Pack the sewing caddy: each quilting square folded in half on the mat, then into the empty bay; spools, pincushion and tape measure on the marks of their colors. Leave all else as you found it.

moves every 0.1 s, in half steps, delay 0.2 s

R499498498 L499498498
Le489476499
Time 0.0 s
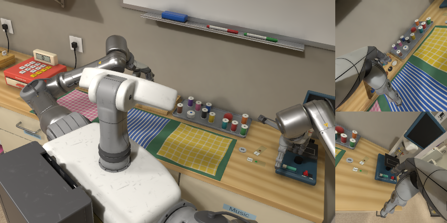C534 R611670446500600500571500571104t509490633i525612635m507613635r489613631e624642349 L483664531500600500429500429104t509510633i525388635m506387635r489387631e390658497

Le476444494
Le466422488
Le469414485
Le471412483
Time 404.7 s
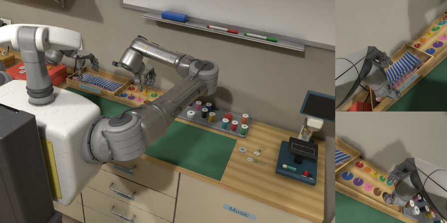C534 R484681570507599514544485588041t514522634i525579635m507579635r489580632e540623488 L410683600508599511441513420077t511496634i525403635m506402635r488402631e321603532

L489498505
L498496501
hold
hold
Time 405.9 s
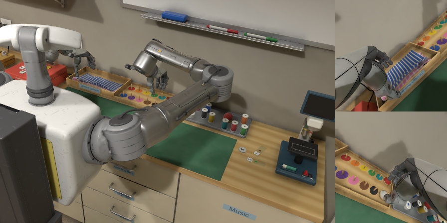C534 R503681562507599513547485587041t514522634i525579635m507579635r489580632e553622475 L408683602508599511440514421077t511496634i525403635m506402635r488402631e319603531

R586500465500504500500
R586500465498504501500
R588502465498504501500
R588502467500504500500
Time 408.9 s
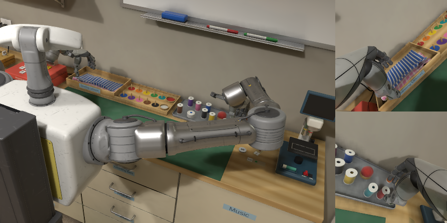C534 R589693533508599512558486581041t514522634i525579635m507580635r489580632e577625422 L408683602508599511440514421077t511496634i525403635m506402635r488402631e320603531

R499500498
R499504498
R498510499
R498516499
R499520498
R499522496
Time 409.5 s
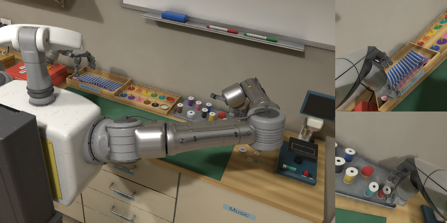C534 R589696533508599511558486581041t514522634i525579635m507579635r489580632e577626422 L408683602508599511440514421077t511496634i525403635m506402635r488402631e320603531

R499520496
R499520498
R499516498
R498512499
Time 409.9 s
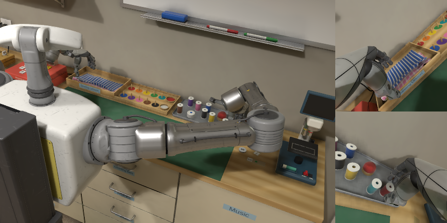C534 R589701533508599511558486581041t514522634i525579635m507579635r489580632e577628423 L408683602508599511440514421077t511496634i525403635m506402635r488402631e320603531

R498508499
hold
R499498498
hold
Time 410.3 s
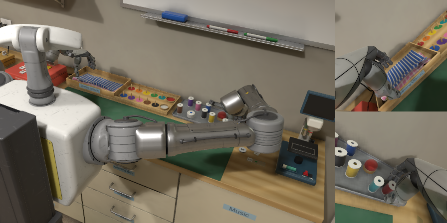C534 R589703533508599511558486581041t514522634i525579635m507580635r489580632e577629423 L408683602508599511440514421077t511496634i525403635m506402635r488402631e320603531

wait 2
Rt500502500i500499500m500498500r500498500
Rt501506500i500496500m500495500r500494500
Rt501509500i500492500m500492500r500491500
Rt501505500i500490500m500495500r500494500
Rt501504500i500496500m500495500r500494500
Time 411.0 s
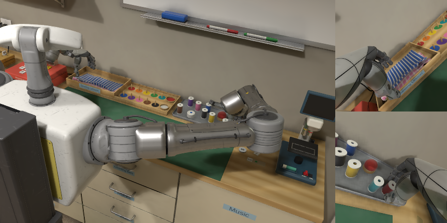C534 R589703533508599511558486581032t515527634i525575635m507575635r489575632e577629423 L408683602508599511440514421077t511496634i525403635m506402635r488402631e320603531

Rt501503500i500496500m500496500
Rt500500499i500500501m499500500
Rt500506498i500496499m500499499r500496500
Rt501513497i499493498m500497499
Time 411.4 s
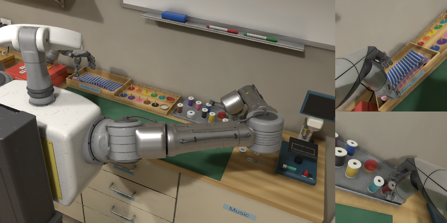C534 R589703533508599511558486581024t515530634i525570636m506571635r489569632e577629423 L408683602508599511440514421077t511496634i525403635m506402635r488402631e320603531

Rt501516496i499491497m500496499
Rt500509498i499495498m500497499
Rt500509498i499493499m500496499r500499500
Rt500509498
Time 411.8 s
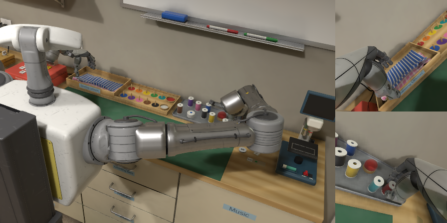C534 R589703533508599511558486581021t516533634i525569635m506571635r489566632e577629423 L408683602508599511440514421077t511496634i525403635m506402635r488402631e320603531

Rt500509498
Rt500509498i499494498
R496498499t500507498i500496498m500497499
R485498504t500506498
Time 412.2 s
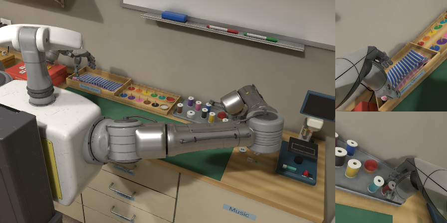C534 R589703533508599511558486581021t515532634i525568636m507570635r489565632e577629423 L408683602508599511440514421077t511496634i525403635m506402635r488402631e320603531

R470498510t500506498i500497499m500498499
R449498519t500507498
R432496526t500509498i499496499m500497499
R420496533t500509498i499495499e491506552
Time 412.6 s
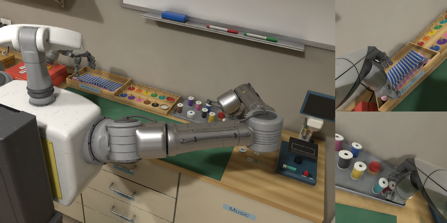C534 R582703536508599512558486581021t516532634i525568635m507570635r489565632e577629426 L408683602508599511440514421077t511496634i525403635m506402635r488402631e320603531

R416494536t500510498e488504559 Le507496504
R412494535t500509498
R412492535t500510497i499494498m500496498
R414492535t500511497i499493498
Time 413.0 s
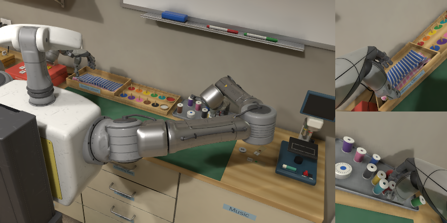C534 R563702544508599512558486580021t516532634i525568635m507570635r489565632e574630436 L408683602508599511440514421077t511496634i525403635m506402635r488402631e320602531

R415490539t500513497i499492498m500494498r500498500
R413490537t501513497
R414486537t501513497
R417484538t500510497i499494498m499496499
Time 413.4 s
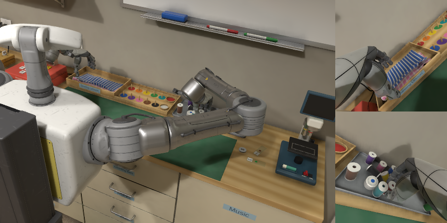C534 R545700552508599512558486580020t516532634i525568635m507570635r489563632e570632449 L408683602508599511440514421077t511496634i525403635m506402635r488402631e320602531

R417482540t500510497i499495498
R417480540t500508498i499496499
R419476539t500506498i499497499m500497499
R425466538t500507498i499496499
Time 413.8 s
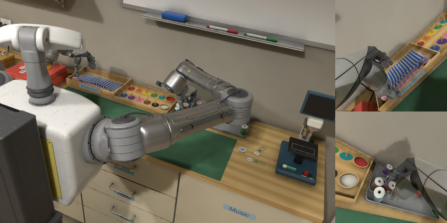C534 R530697560508599511558486580021t516532634i525568635m506570635r489563632e562633464 L408683602508599511440514421077t511496634i525403635m506402635r488402631e320602531

R435456535t500506498
R466450527500498500500t500508498i500496499
R501450520500494500500t500508498
R536464520500486500500t500509498
